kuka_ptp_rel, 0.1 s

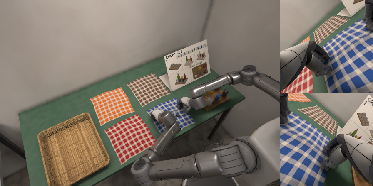R joints 75 20 -89 87 -143 69 -88, 582 77 17, 0 0 -100, 99 10 0, 26, tips 15 29 135, 25 72 135, 7 72 135, -11 73 132. L joints 21 54 -52 119 12 -71 73, 561 282 17, 1 0 -100, -99 -11 -1, 28, tips 15 -29 134, 25 -73 136, 7 -73 136, -11 -71 132. Torso joints 763. Base. Camera -28 629 1165, 59 -21 -78, -36 -93 -1

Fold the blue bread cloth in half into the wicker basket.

R: PTP_REL {A1 -0.06, A2 -0.09, A3 -0.03, A4 -0.19, A5 -0.04, A6 -0.09, A7 -0.03}
R: GRIP(25.0)
L: GRIP(6.5)
L: SET_thumb({thumb_x 0.2, thumb_y -6.1, thumb_z -1.1})
L: SET_index({index_x 0.0, index_y 3.0, index_z -0.8})
L: SET_middle({middle_x 0.8, middle_y 1.7, middle_z -0.1})
